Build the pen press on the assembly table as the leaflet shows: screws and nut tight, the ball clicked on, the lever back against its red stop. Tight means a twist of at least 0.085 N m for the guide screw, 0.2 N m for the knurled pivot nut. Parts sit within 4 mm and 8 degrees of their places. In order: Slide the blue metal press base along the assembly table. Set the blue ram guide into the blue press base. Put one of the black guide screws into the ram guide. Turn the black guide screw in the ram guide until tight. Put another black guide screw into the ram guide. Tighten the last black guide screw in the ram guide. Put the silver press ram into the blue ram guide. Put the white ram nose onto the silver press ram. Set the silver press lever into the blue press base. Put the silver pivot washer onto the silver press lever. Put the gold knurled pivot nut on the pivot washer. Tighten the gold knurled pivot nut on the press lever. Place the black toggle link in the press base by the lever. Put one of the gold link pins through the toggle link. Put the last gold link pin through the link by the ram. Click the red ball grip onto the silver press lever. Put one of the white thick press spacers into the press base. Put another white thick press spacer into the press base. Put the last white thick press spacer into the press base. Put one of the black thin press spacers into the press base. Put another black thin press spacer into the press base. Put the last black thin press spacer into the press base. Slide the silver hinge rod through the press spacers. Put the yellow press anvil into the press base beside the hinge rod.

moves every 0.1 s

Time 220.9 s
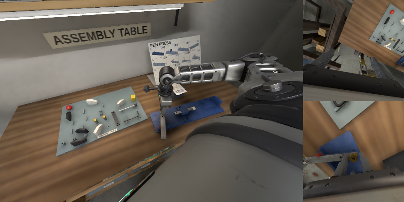C548 R512611336500600499482501598036e582544327 L363525256500600500579500561110e392482191 E462548

R500500500500446500500
R500500500500446501500
R500500500500446501500
R500500500500446500500
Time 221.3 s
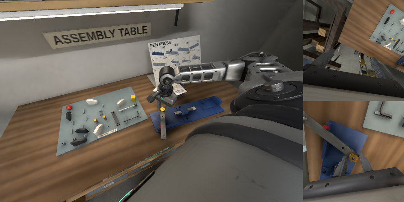C548 R512611336500600499416500554036e582543327 L363525256500600500579500561110e392482191 E462548

R500500500500445500500e499496502
R500500501500445500500
R500499501500446500500
R500500500500446500500
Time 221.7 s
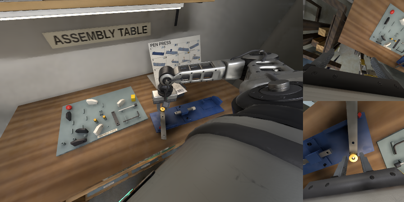C548 R512611337500600500403500474036e581542327 L363525256500600500579500561110e392482191 E462548

R500500500500445501500
R500500500500445501500
R500500500501446500500
R500500500501450500500
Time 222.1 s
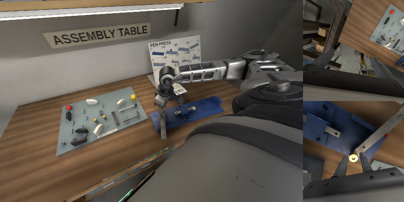C548 R512611337500600501454500411036e582542327 L363525256500600500579500561110e392482191 E462548

R500500500500469500500
R500500500500489500500
hold
hold
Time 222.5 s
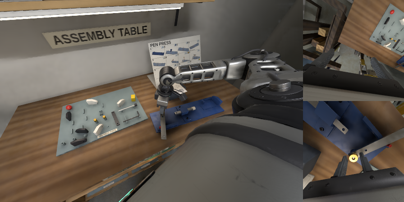C548 R512611337499600501471500404036e582542327 L363525256500600500579500561110e392482191 E462548

R500500500500500500464
hold
hold
hold
R500500500500504500500
